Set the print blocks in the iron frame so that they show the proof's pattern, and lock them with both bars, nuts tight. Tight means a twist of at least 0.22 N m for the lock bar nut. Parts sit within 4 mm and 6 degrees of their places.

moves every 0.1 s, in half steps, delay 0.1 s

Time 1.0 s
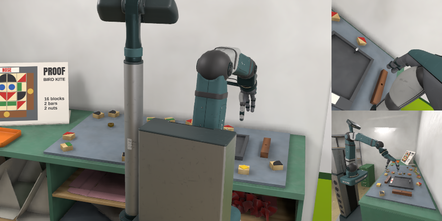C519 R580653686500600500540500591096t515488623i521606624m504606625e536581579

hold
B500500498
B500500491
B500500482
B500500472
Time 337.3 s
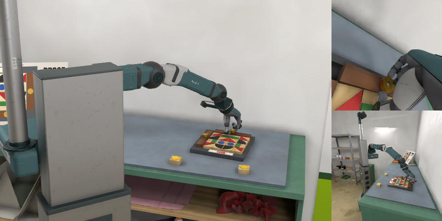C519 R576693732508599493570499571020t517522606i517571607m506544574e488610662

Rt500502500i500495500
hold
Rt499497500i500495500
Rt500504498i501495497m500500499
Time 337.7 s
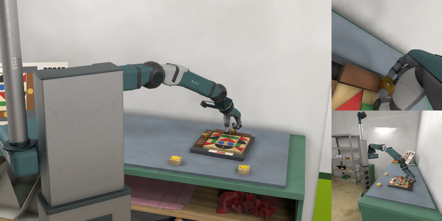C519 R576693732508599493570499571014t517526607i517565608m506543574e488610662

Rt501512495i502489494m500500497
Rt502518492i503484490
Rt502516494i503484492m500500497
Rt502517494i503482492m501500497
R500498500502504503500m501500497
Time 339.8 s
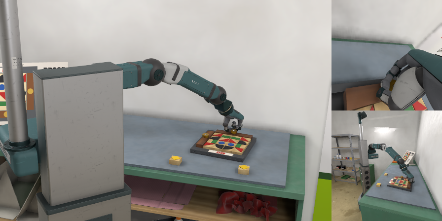C519 R575693734493598517592499540000t522542604i520552606m507545563e489607661

R500500488513516506500t499515490i503484489
R500500488512516504500t499516490
R500500488512516504500i503483488
R500502488515518505500t499516489
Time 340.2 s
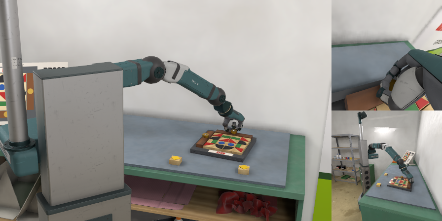C519 R575693734493596525595499530000t521542605i520551607m507545563e489605661

R500502488515518505500
R499502487515516505500t499517488i503483487
R499502487514516503500
R501502486515516502500
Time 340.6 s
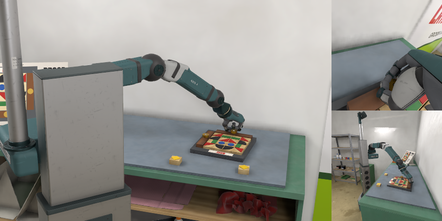C519 R575693735493594535598499520000t521542606i520551608m507545563e489603661

R501502486515516502500i504482486
R501502486516516504500
R501502486516516504500t500518487
R498504485516516504500
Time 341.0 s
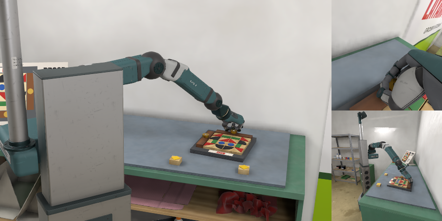C519 R575693735496590544599499511000t521542606i520550608m507545563e489601660

R498504485515516502500t498511493i502490492m500500501
R497504483517514501500t498509494i502491493m500500502
R497506483517514501500m500500503
R497506483518514503500t498511493i502490492
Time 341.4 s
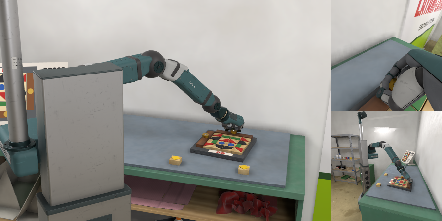C519 R576692736500584554600499502000t521542607i519551609m506545564e489600660

R497508483518514503500t499512492i503488491
R497508483520514502500t499511492i502489491
R495510484520514502500t499510493i502489492
R495512484520512502500
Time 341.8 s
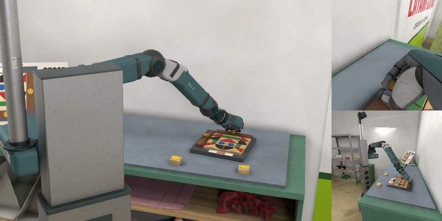C519 R576692736505577563600498494000t520542607i519551609m506545565e489599660

R494512487517512501500t499511493m500499501
R494514487517510501500t499512492i502488491
R495518491519510500500t500517488i503484487m500500499
R496518490519510500500t500517489
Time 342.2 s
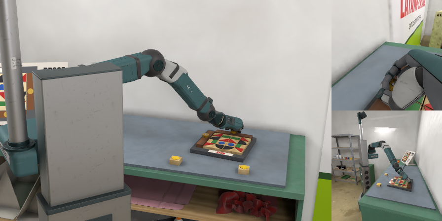C519 R576691735510569572599499487000t520542606i520551609m506544566e489599660

R496518490517508501500t500516489i503485488
R495518491t499508495i502493492m500499501
Rt498493499i499509498m500499505
R495518491502502503500t497482501i498519500m500499508
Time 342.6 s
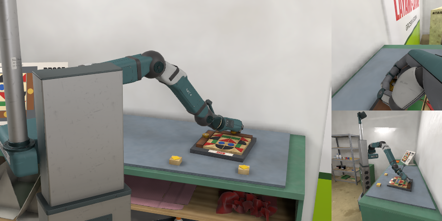C519 R576690736515561578598499483000t520542606i519551608m506545565e489600660

Rt497482501i498519499m500499508
R499520491t498486501i497522498m500498507
Ri498514497m500499506
Ri499506499m500500506
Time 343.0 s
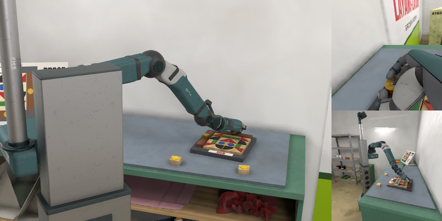C519 R576691734515561578598499482017t517525607i517570607m506543570e489600659

Ri500499501m500501506
R496504512i500496501m500501507
hold
hold
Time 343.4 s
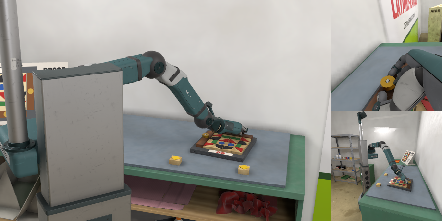C519 R576692733515560578598500481022t516522607i516574607m506544572e489600659

Rm500500506
Ri500499500
R500502512
R500500512i500498500m500499506
R501496513
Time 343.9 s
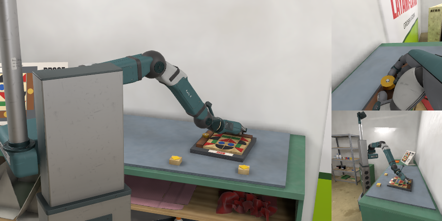C519 R576692733515560579598501481021t516522607i516573607m506544574e489600659

R501490513
R501484513
R504478514i500497500m500499504
R505476511m500499504
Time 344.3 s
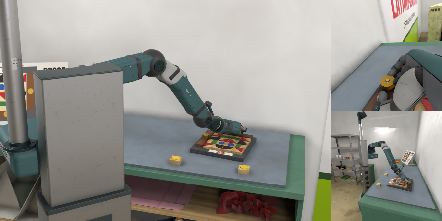C519 R575691733514560579598501481021t516522607i516574608m506543575e489598659

R504488500i500499500m500500498
R505484492i500501500m500501496
R503484493m500501496
hold
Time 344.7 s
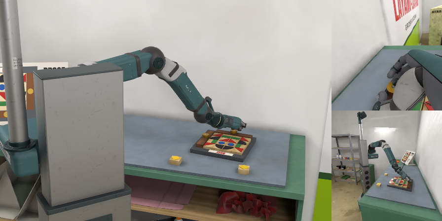C519 R575687735514560579598500482020t516522607i517571608m506543576e488596660

R500496500500500500500
hold
R498500501
R498500504
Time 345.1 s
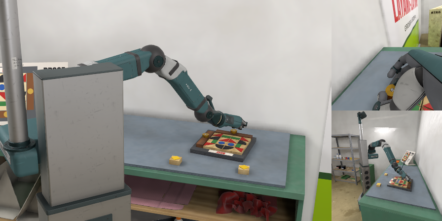C519 R576685734515560578598500482021t516522607i517572608m506543574e489595659

hold
R500500500492496498500
R501500497477488493500
R502498499462478491500
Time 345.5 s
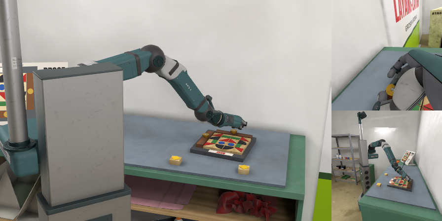C519 R576686734514563576599498484021t516522607i517572608m506543574e488595659

R502498499452472490500
R503496501448466487500
R503498498446462488500
R502498499447460490500
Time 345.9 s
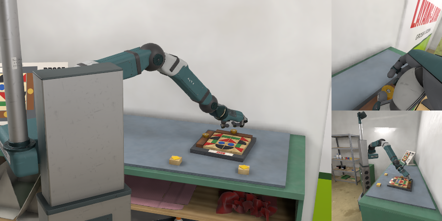C519 R576686733506585553599488508021t516522607i517572608m506543574e488593659

R502500499449458489500
R501500502452456490500
R501502502454454493500
R500502500459458495500
